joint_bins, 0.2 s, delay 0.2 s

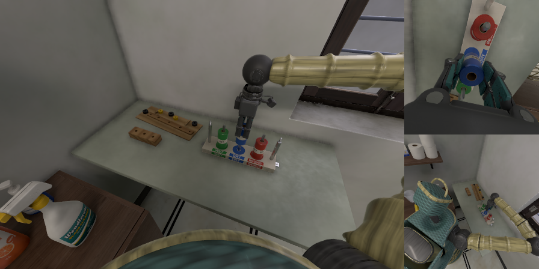R joints 135 64 55 129 -72 -83 3, 548 -288 1048, 0 0 -100, -82 57 0, 42. Torso joints 611. Base. Head -13 44. Camera 131 -20 1464, 70 -17 -69, -23 -97 0

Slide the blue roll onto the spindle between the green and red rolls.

124 128 126 129 123 132 129 91 128 128 128 128 128 128
